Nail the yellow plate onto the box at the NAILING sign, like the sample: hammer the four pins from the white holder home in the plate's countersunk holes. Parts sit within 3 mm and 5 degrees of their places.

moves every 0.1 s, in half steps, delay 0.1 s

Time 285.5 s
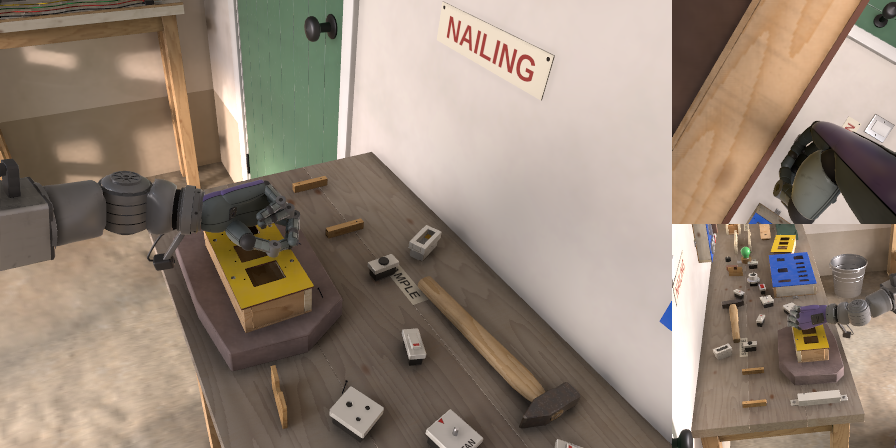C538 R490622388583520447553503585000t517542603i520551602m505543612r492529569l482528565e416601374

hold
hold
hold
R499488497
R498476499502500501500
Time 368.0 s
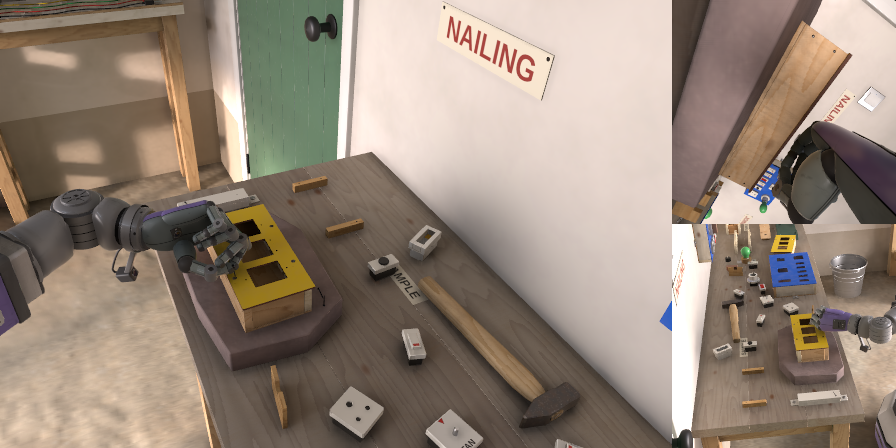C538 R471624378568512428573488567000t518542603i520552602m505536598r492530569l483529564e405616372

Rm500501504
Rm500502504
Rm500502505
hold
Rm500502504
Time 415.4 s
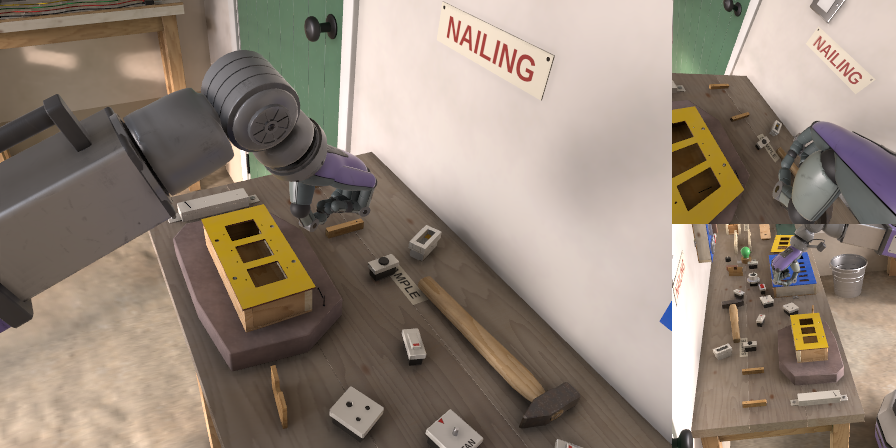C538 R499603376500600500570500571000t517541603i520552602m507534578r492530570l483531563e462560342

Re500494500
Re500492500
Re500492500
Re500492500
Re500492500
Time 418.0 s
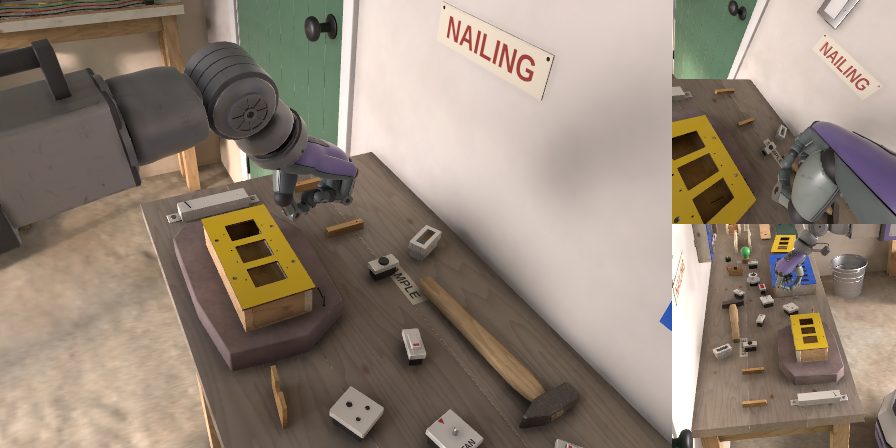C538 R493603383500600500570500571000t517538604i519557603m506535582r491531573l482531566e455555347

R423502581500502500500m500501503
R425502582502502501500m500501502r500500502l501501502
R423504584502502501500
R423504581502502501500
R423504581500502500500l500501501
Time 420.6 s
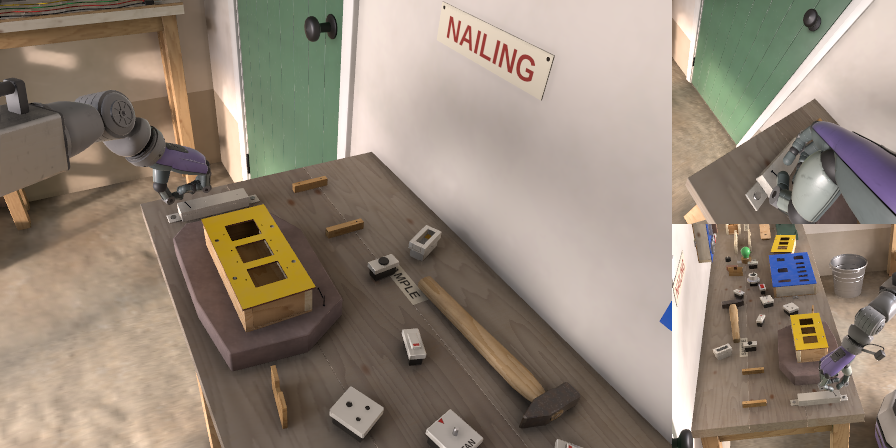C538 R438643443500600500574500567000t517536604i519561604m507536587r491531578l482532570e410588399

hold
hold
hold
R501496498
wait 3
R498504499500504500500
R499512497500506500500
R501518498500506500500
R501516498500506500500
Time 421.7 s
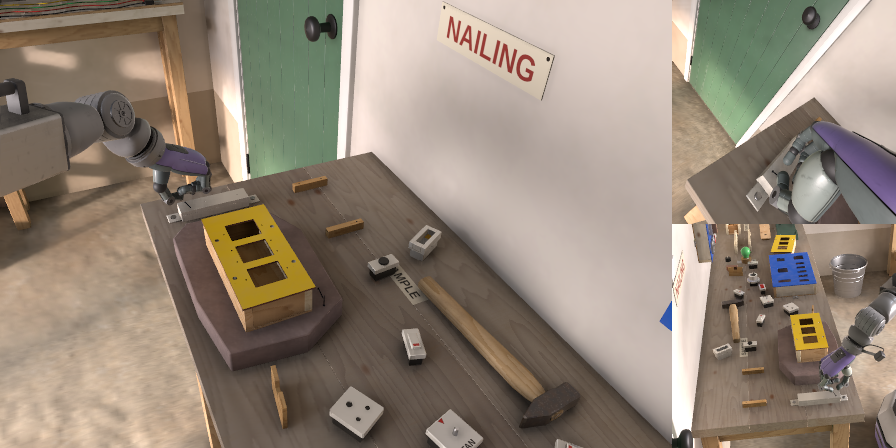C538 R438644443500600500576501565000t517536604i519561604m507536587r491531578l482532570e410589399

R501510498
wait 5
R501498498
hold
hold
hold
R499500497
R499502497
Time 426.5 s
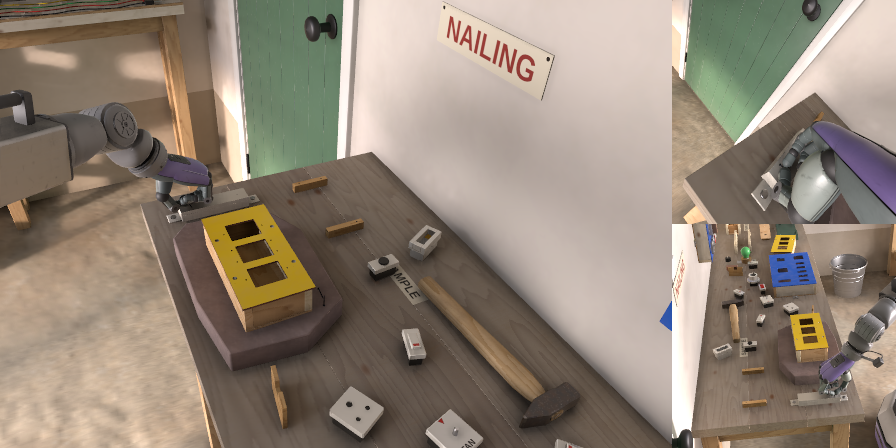C538 R439648443500600500577501563000t518540602i520556602m506536585r491531578l482532569e410592400

Rt501507498i501494498m501498496l501499496
Rm500498496r500499496l502499496
Rm500498496r500499496l502500496
Rt500501500i500499500m500499496r500499496l501500496
Rm500499496r500499496
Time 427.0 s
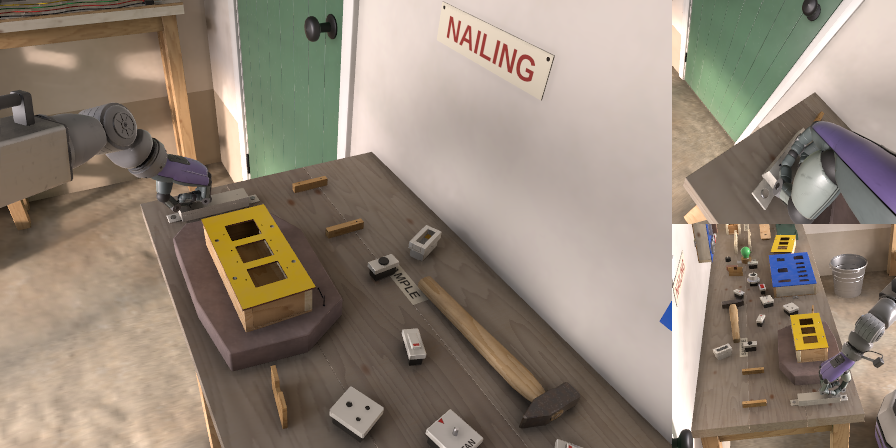C538 R439648443500600500577500563000t518544602i520553601m507534580r492530573l484531564e410593400

Rm500500497r500499496
Rr500500497
hold
hold
R501504498
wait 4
R501498498
R501496498
R501490498m500500501l500500502
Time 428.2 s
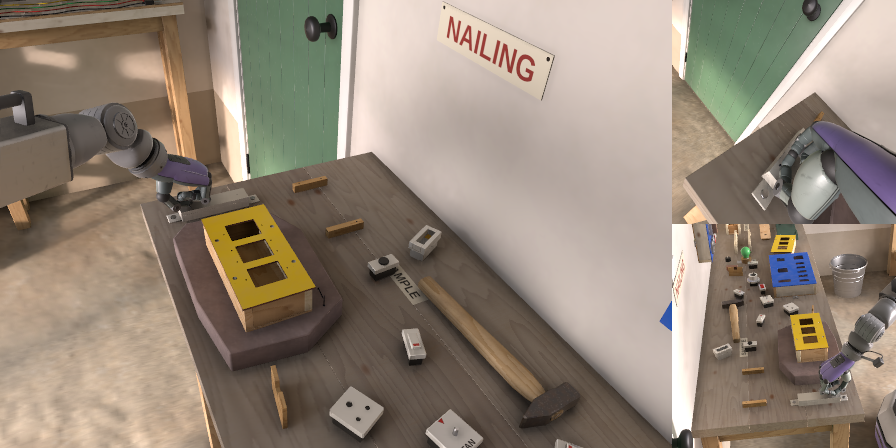C538 R439648443500600499577501563000t518543602i520553601m507533576r492529569l483531561e410592400

R499486497503502499500
R499484497
R498486499
hold
hold
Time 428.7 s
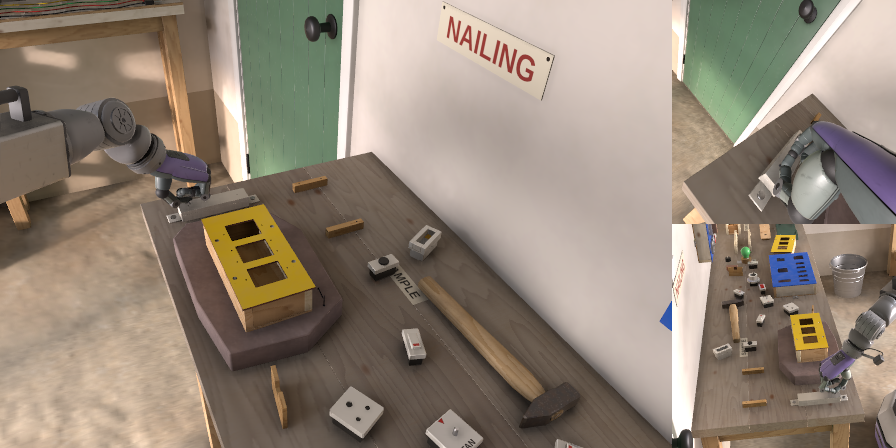C538 R439646443500600500578500563000t518543602i520553602m507533577r492529569l483531562e410591400

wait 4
Rt500502499
hold
hold
R503498499500508500500
R506498499500516500500
R506498502500526500500
R508498503500532500500
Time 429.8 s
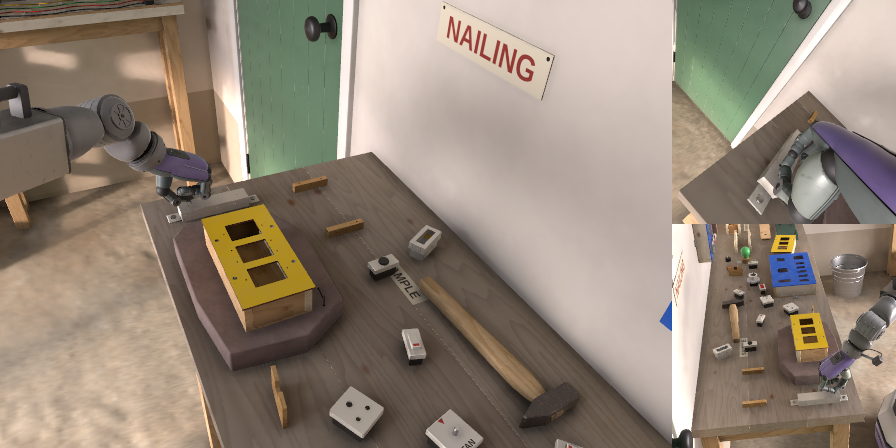C538 R440646443500600500582500557000t518543602i520553602m507533577r492529569l483531562e409590401

R509498504500538500500
R511498502500538500500
R511498502498538499500
R511498502498538499500
R508500503500538500500
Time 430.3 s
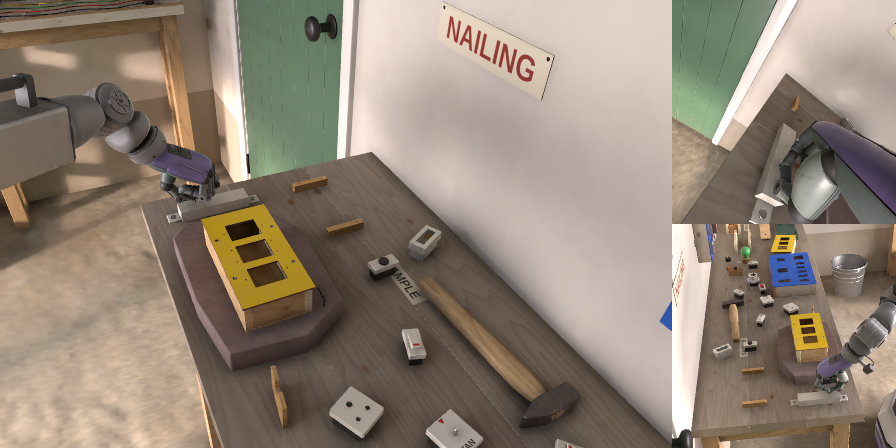C538 R442645444500600500596500528000t518543602i520553602m507533577r492529569l483531562e408590408

R508500503500538500500
R509498504500538500500
R511498502500538500500
R511498502500538500500
R511498502498538499500
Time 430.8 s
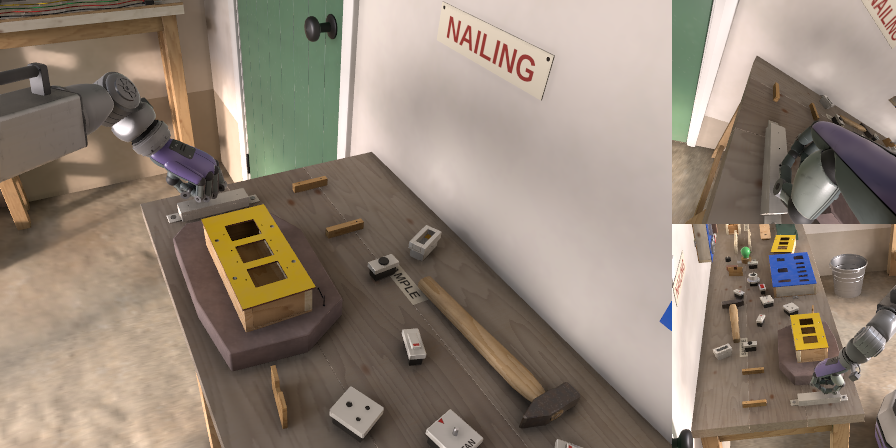C538 R444646445500600501600500495000t518543602i520553602m507533577r492529569l483531562e408591418

R509498504500538500500
R509498504500538500500
R509498504500538500500
R509498504500538500500
R509500504499538502500
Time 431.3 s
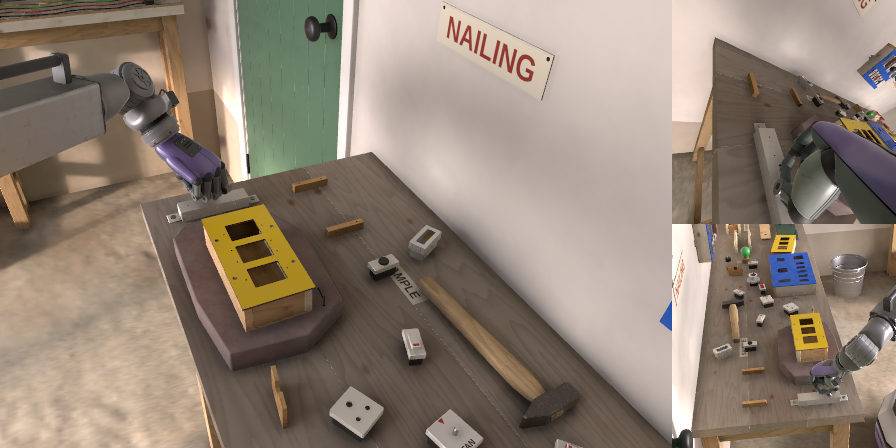C538 R447646447500600501593500463000t518543602i520553602m507533577r492529569l483531562e411591428

R509500501499536502500
R506504502500526500500
R503510499500514500500
R501512498
R501508498
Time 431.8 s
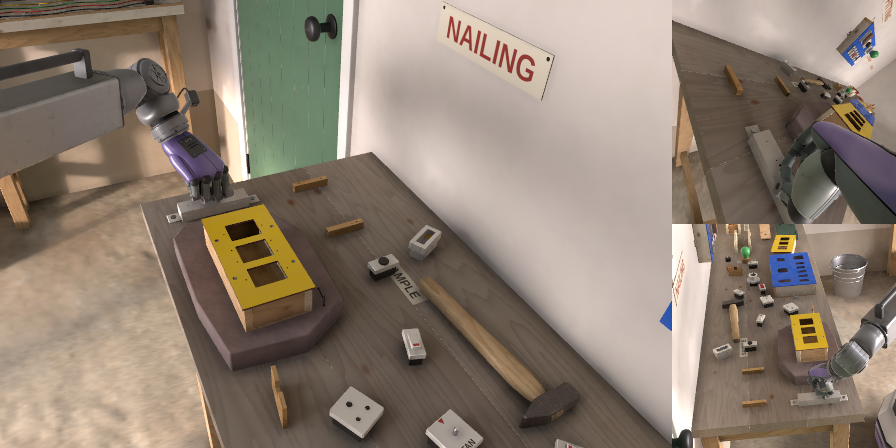C538 R448648447500600500582500443000t518543602i520553602m507533577r492529569l483531562e415592436

R501504498
hold
hold
R501498498
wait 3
Rt500501499r500500499l500500501
Rt500501500i500499500r500500499l500500501
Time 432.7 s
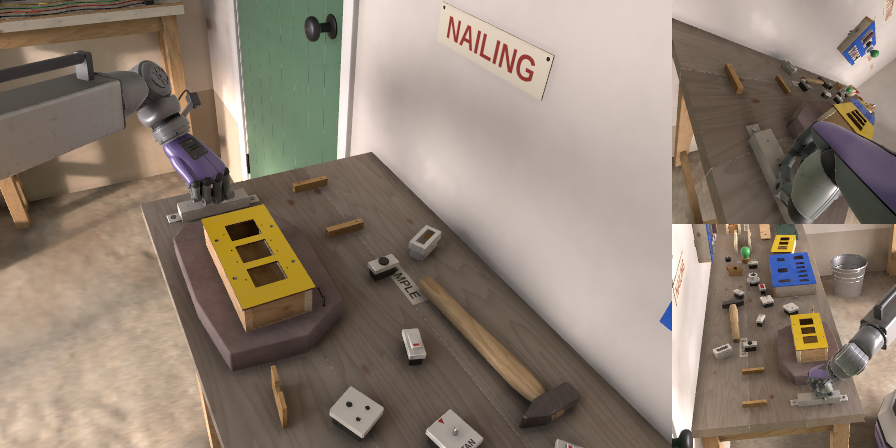C538 R448648447500600500582500443000t518543602i520553601m507533577r492529569l483531562e415593436

Rt500499500i500501500r500500501l501500500
Rt500498500i500502500r499500500l501500500
Rt500497500i500503500r500500499
Rt500496501i500503501r500500499
Rt500494502i500505501
Rt500494502i499504501
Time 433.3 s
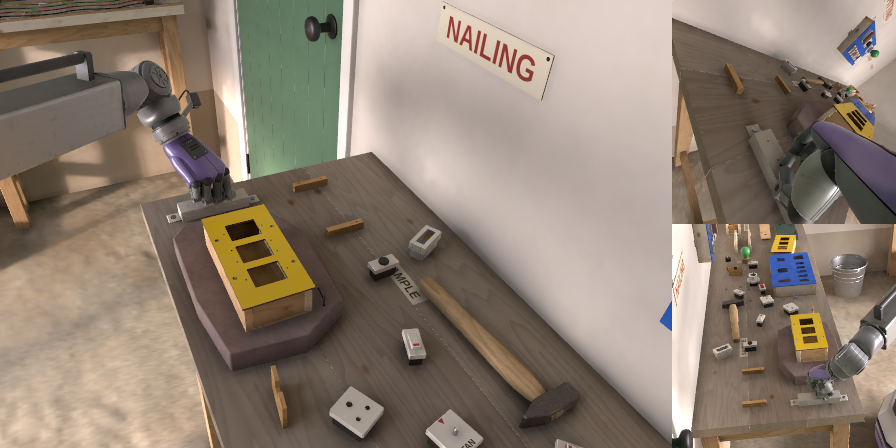C538 R449648447500600500582500443000t518541602i520555601m507533577r492529570l483531562e415593436

Rt500495502i499504501
Ri499502501
Rt500498501
R498500499i499500501
Rt500499500
hold
Rt500501500
Ri500500501
Rt500502499i500499501
hold
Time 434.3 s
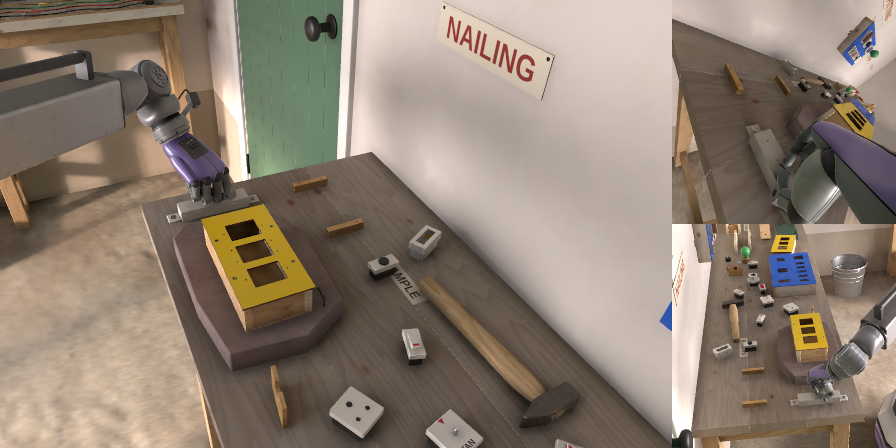C538 R448648447500600500582500443000t518538602i519558603m507533577r492529570l483531562e415593436

Rt500502500
hold
R499500497
R499498497
hold
R499496497
hold
hold
Ri500502500m500500502r500500501l500500502
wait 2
Rt500498500i500502500m500501503r500501502l500500502
Rt500497501m500501503r499501503l500501504
Ri500501501m500501503
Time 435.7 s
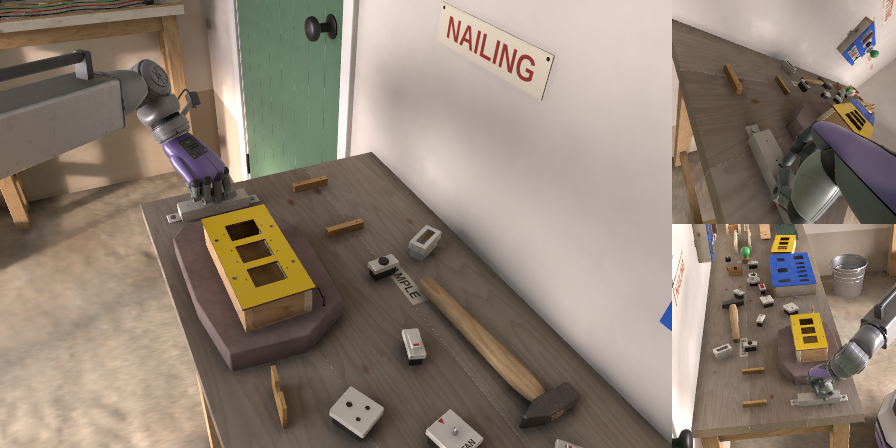C538 R448648447500600500582500443000t518539603i519560603m507534580r492530572l483531564e415593436

Rt500498501m500501503r499501503l500502504
R500494500m499502504r500501503l500501502
R500488500i499500500l500501502
R499480497m500501503l500500502
R499478497r500500501
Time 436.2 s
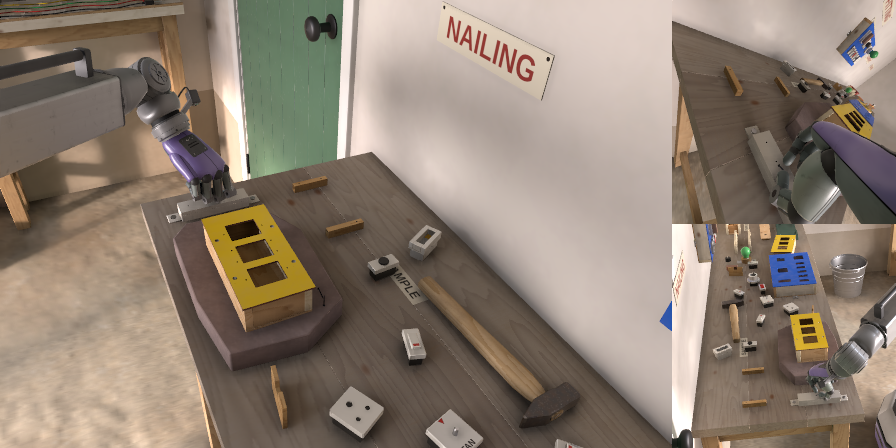C538 R448646448500600500582500443000t518536604i519561604m506536585r491531577l482532568e415592436

R499480497l500500502
hold
Rl500500502
hold
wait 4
R501494498500492500500
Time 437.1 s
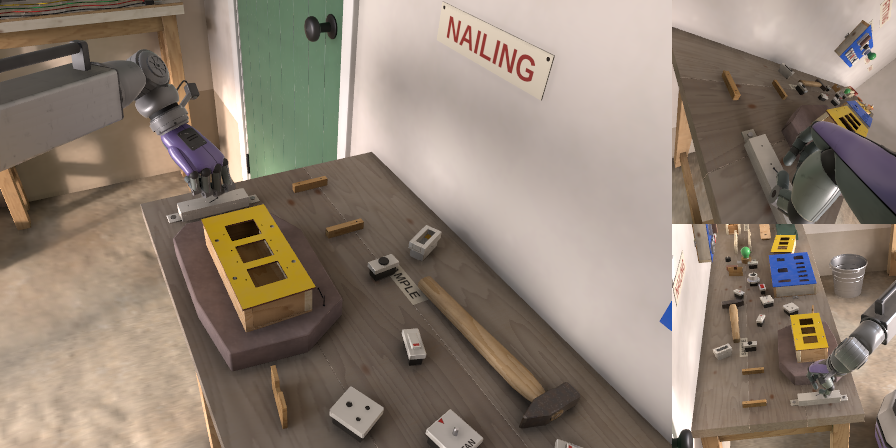C538 R448644447500600500582500443000t518536604i519561604m507536586r491531578l482532570e415589436

R503490499500482500500
R503486499500472500500
R503484502501466498500
R503482502501462498500
R505480503500460500500
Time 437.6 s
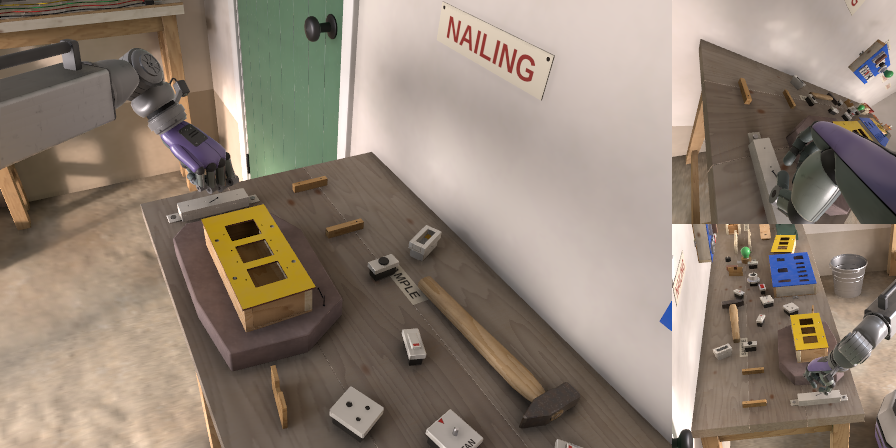C538 R449641448500600500592500461000t518536604i519561604m507536586r491531578l482532570e414588432

R506480502500460500500
R504482501502460501500
R503486499503460499500
R500490500501460498500
R500496500501460498500
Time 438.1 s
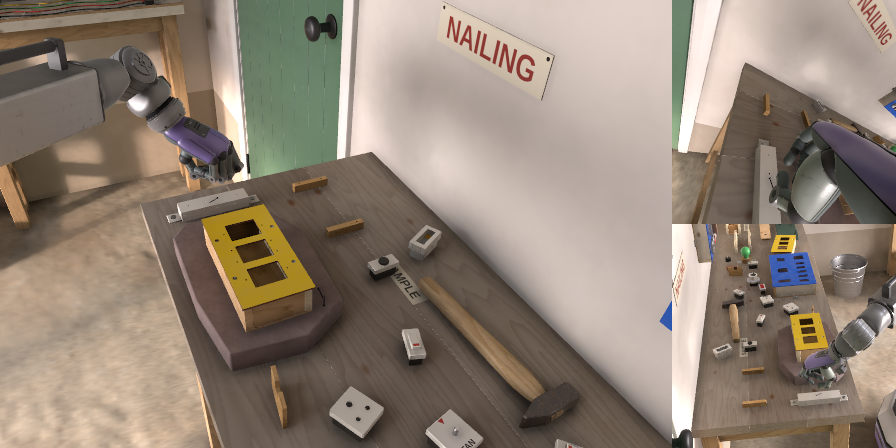C538 R450637449500600500600500495000t518536604i519561604m507536586r491531578l482532570e413584424

R498498499500460500500
R499498497502462501500
R501498496502462501500
R502498497502460501500
R499498497500460500500
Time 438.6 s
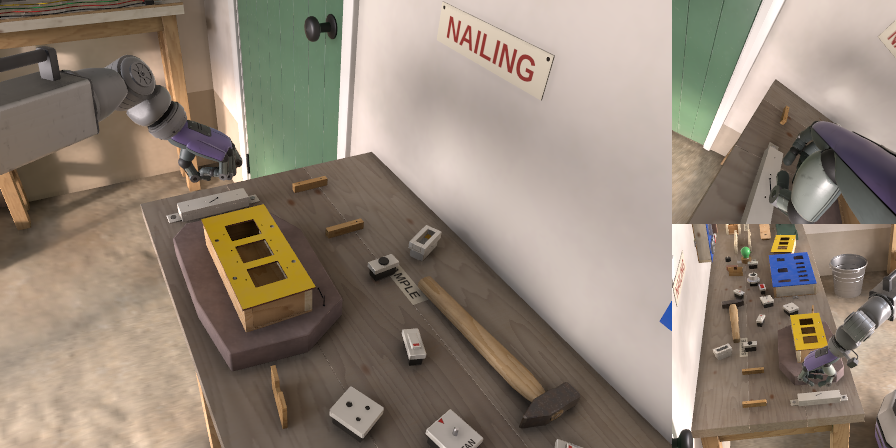C538 R450637449500600500596500529000t518536604i519561604m507536586r491531578l482532570e415584415

R498498499501460498500
R499498497501460498500
R501496498502462501500
R501496498502462501500
R501498498502460501500
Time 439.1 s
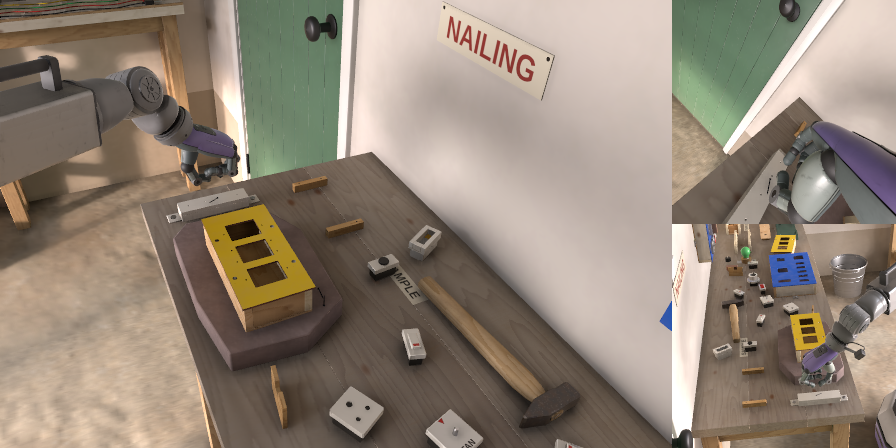C538 R450637449500600500581500559000t518536604i519561604m507536586r491531578l482532570e418584407

R499498497500460500500
R499498497500460500500
R499496497500460500500
R499498497502460501500
R501498498502460501500
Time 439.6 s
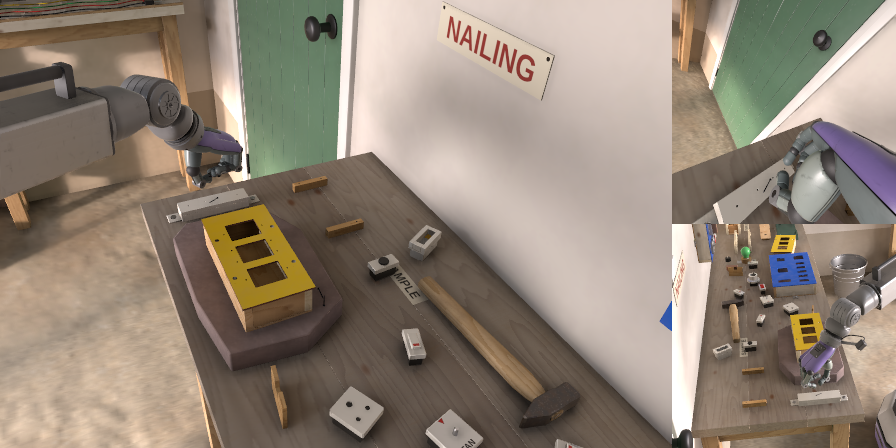C538 R450637449500600500556500583000t518536604i519561604m507536586r491531578l482532570e425584402

R502498497500460500500
R499498497500460500500
R499502497500460500500
R499504497500460500500
R499506497500460500500
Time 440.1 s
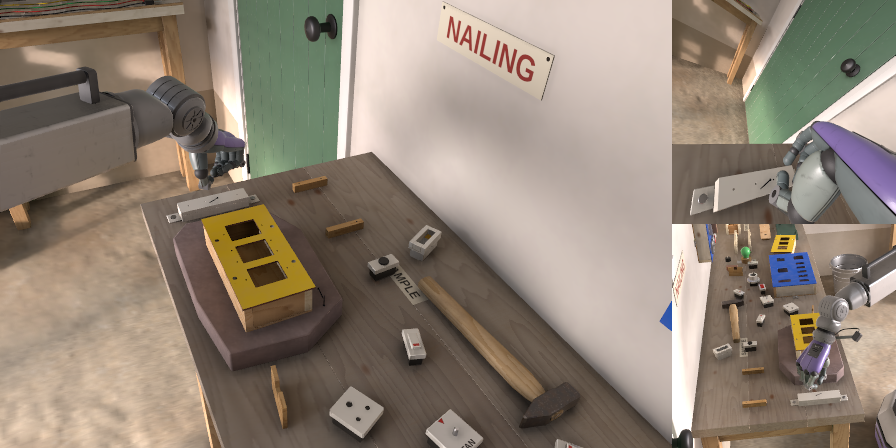C538 R450638449500600500524500597000t518536604i519561604m507536586r491531578l482532570e433584400

R499504497502460501500
R501504498502460501500
R501504498500460500500
R501506498500462500500
R499506497500460500500
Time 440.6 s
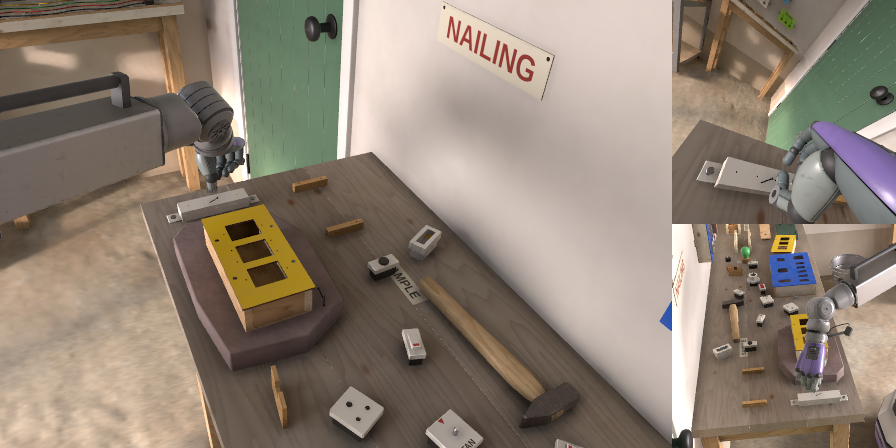C538 R450640449500600500490500600000t518536604i519561604m507536586r491531578l482532570e441586401

R499506497500460500500
R499504497500460500500
R499504497500460500500
R499504497499460502500
R501506498499462502500
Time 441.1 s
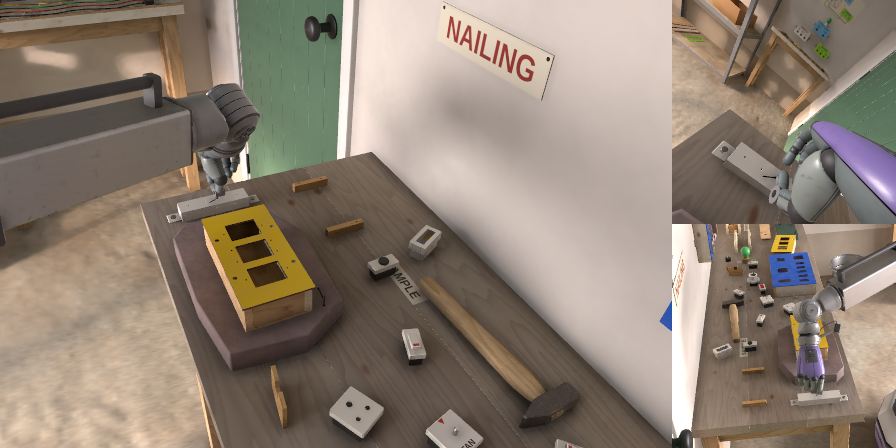C538 R450641449501600501457500590000t518536604i519561604m507536586r491531578l482532570e450587404

R500506500500462500500
R498506499500460500500
R499504497500462500500
R499502497500468500500
R499502497500476500500
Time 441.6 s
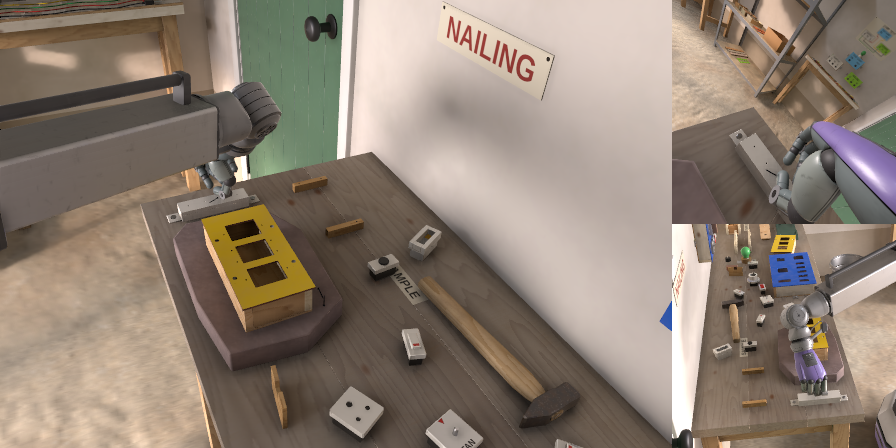C538 R450643449500600500430500571000t518536604i519561604m507536586r491531578l482532570e457589411

R498500499499486502500
hold
hold
hold
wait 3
R499504497501498498500
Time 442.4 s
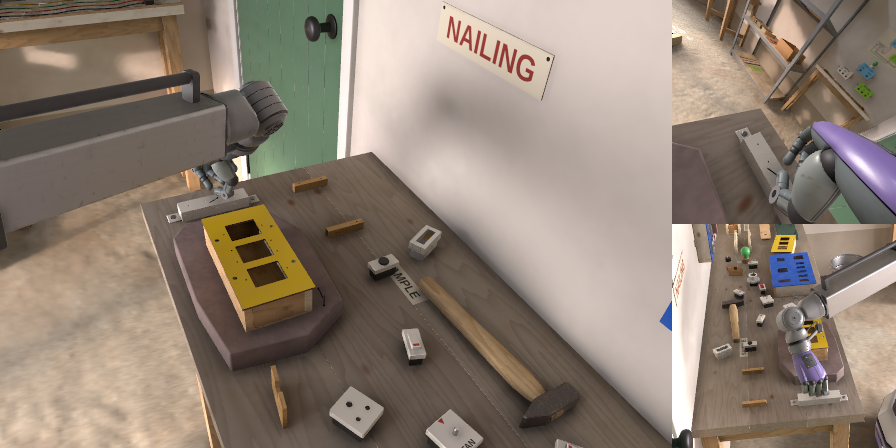C538 R450644449500600500424500565000t518536604i519561604m507536586r491531578l482532570e459590414

R499512497
R501516498500498500500
R500516500500498500500
hold
R498502499
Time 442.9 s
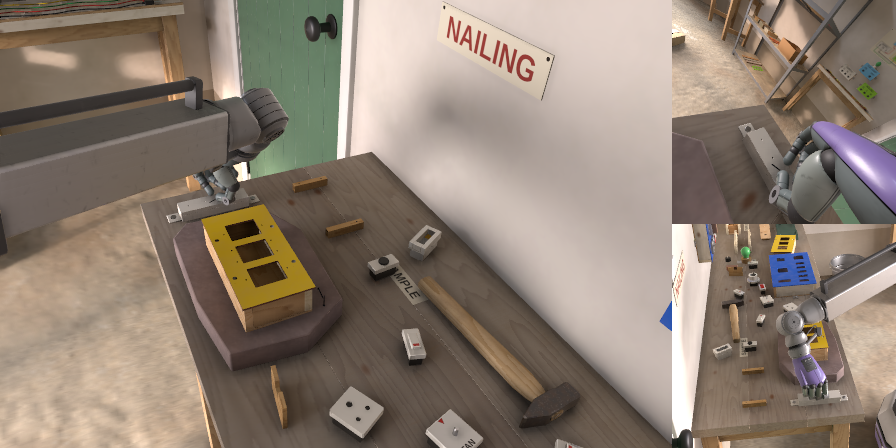C538 R450647449500600500423500564000t518536604i519561604m507536586r491531578l482532570e459592414

R499498497
hold
hold
Ri500500501
hold
hold
R498498496
hold
R499498497
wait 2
R499502497
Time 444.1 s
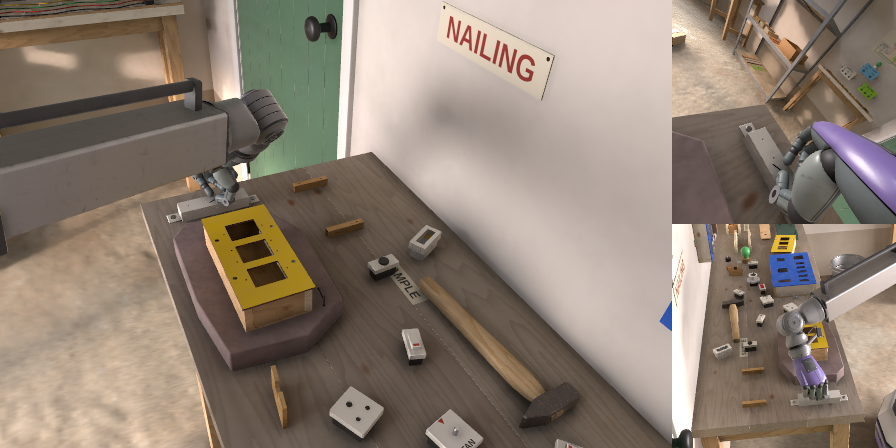C538 R450647449500600500423500564000t518536604i519560604m507536586r491531578l482532570e459593414

R499504497
R499506497
R499508497
hold
Ri499501502
hold
Rt499499501i499502503
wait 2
R502506497t500499501
R502504497i499503503
hold
R501502496t500499501i499503503
Rt500499501
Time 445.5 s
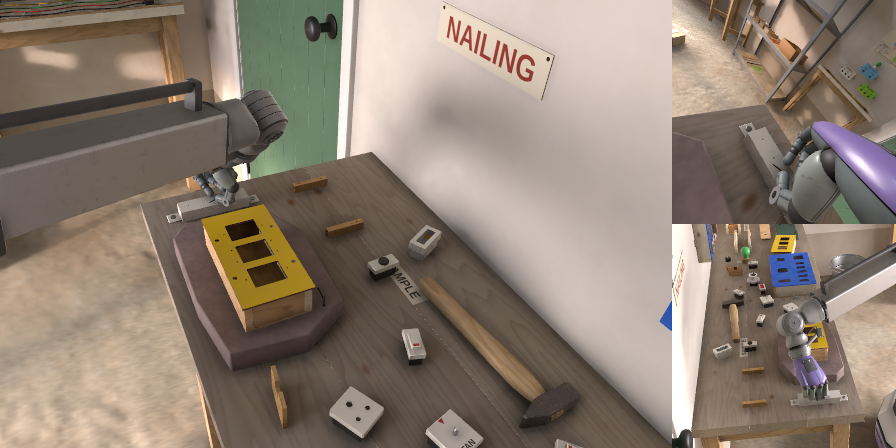C538 R450648449500600500423500564000t517536604i519560604m507536586r491531578l482532570e459593414

Ri499503503
hold
hold
Rt500500499
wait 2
Rt500502500i500501500
Rt501503499i501497499m500500499r500500499l501500500
R501502498t501507497i501494496m500499496r500499496l501500497
Rt501510495i502490495m500498496l502499496
R499500497m500498496r500499496
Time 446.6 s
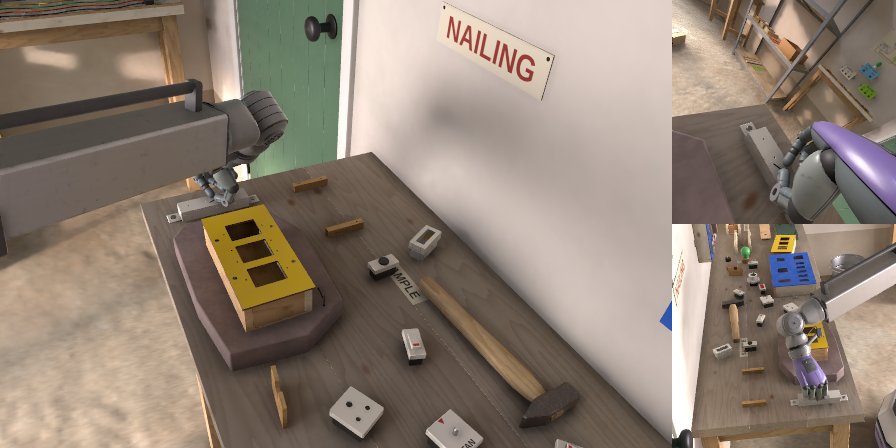C538 R450648449500600500423500564000t518540602i519556602m507535584r492531577l482532569e459593414

R499500497t499497502i499503503m500501503r500501502l500501502
R498502499l499501504
hold
Rt500497503i499504503
R499502497t500497503i499505503
hold
Rt500496503i499505503
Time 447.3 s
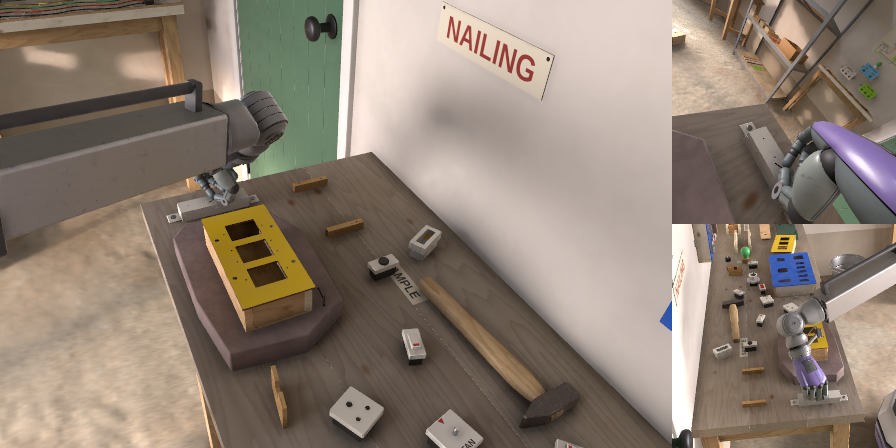C538 R450648449500600500423500564000t517540603i519556602m507536586r492532578l482532570e459593414

Ri499505503
Rt500496503
Rt500496503i499505503
Rt500496503
Ri499505503
Rt500498502i499501502
Rt500503501i500497500
hold
R501504498t500504500i500496499
Ri500497500
hold
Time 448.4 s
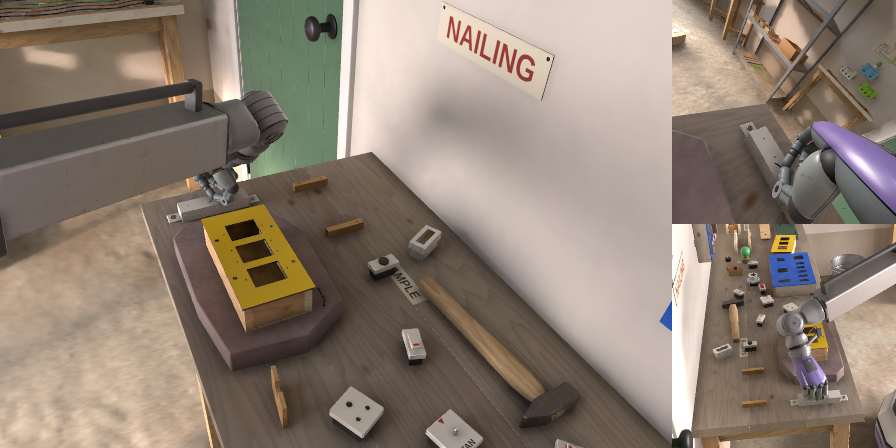C538 R450648449500600500423500564000t517542603i520555602m507536586r492532578l482532570e459593414

Rt500497501i500499500
Rt500500499i500497498m500500499r500499498l501500499
R499502497t501503498i501495497m500498496r500499496l502500497
Rt501504498i501494497l502499496
R499502497t501504498m500498496r500499496l502499496
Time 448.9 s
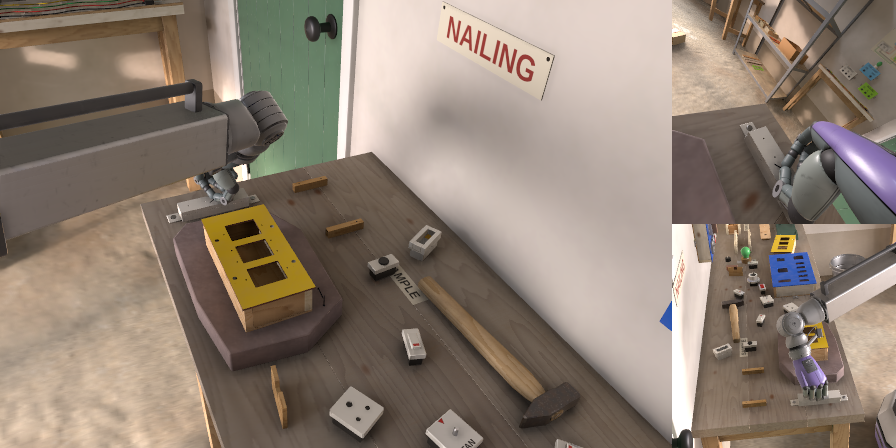C538 R450648449500600500423500564000t518542602i520552602m507535584r492531576l482532568e459593414

Rt500502500i500498499m500498496r500499496l501499496
Rm500498496r500499496
R499504497m500499496r500499496l501500498
hold
Rr500500497l500501499
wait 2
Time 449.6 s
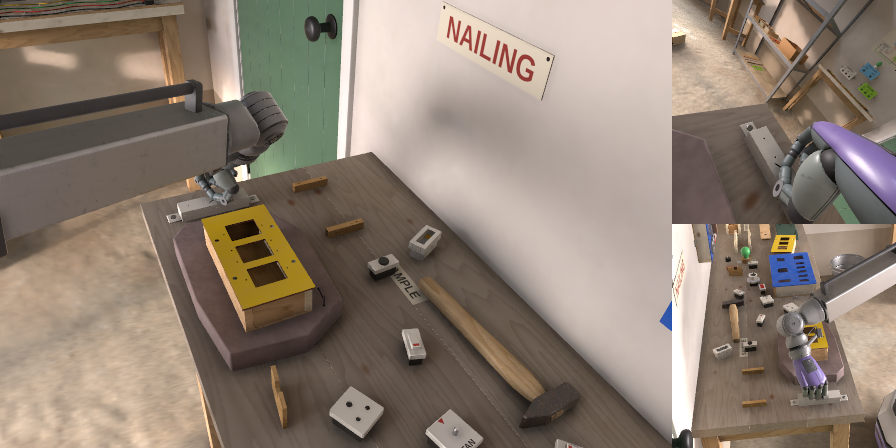C538 R450648449500600500423500564000t518542602i520552602m507533578r492530570l483531562e459594414

hold
R499502497
hold
hold
R499504497
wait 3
R499496497
R499492497
R498486499
R498482499i501497498l501500501
R499480497
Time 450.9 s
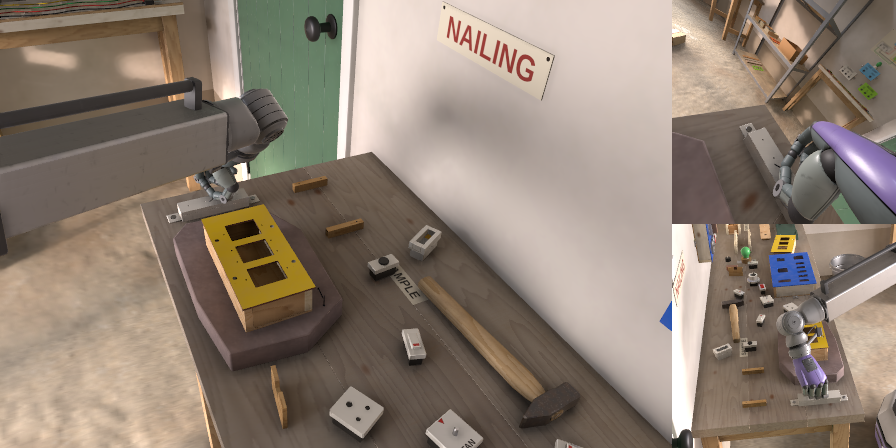C538 R450647449500600500423500564000t518542602i520552602m507533577r492530570l483531562e459593414

R499484497
hold
Rm500501499
hold
hold
